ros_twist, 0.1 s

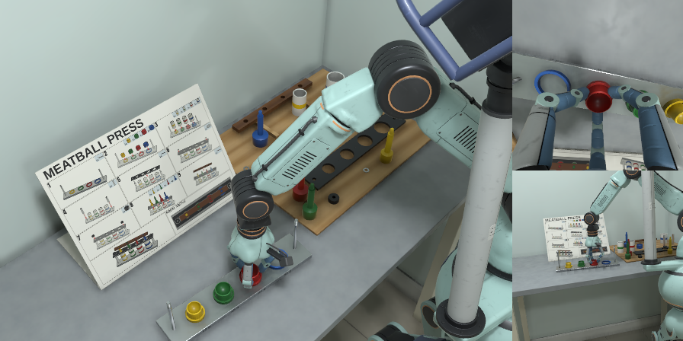R 237 462 38, 0 1 -100, 19 98 1, 33, tips 0 -22 146, 22 13 146, -23 13 146. Base. Camera -393 835 1128, 59 -36 -73, -53 -85 0

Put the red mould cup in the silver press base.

twist: {linear: {x: 0.000, y: 0.000, z: 0.000}, angular: {x: 0.00, y: 0.00, z: 0.00}}
gripper: {position: 0.020}
thumb: {thumb_x: 0.000, thumb_y: -0.131, thumb_z: 0.056}
index: {index_x: 0.178, index_y: 0.089, index_z: 0.081}
middle: {middle_x: -0.179, middle_y: 0.092, middle_z: 0.080}
cmd_vel: {linear: {x: 0.000, y: 0.000}, angular: {z: 0.00}}
